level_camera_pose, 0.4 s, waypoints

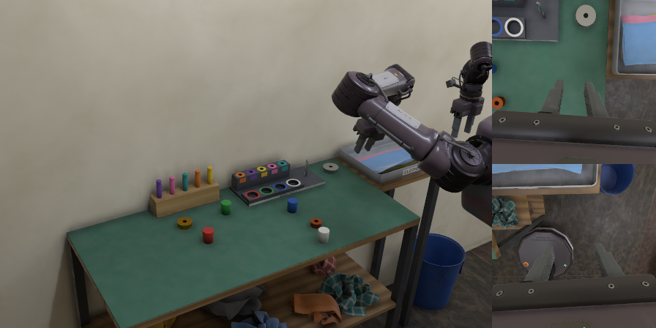R 762 848 1800, 0 100 0, 82 0 58, 60. L 404 854 1666, -16 94 30, 89 0 46, 30. Base. Camera 1038, 2 49 87, 100 -4 0
R691712700500600500582500558060 L601714666484594530589500546030 B500500500

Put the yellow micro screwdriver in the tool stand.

R689712699500600500582500558060 L600714666485594531589499546030 B502591500
